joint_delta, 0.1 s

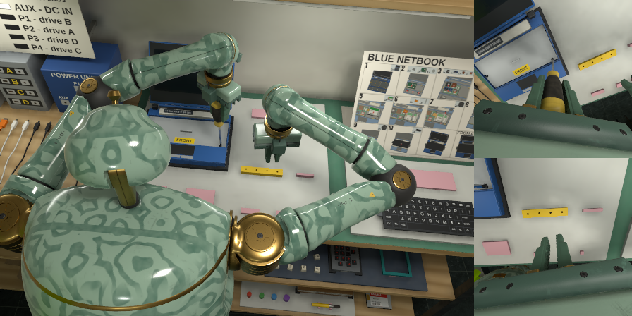R joints 113 66 -78 130 147 -125 99, 411 -271 973, 5 1 -100, 17 -99 0, 13. L joints 119 -14 -80 57 144 -128 80, 505 -122 1021, 1 -1 -100, -63 -78 0, 29. Torso joints 207. Base. Camera -251 -205 1842, 60 2 -80, 8 -100 3

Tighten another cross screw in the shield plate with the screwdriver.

R502499500499502499501500 L472496539498482453410471 T499 B500500500
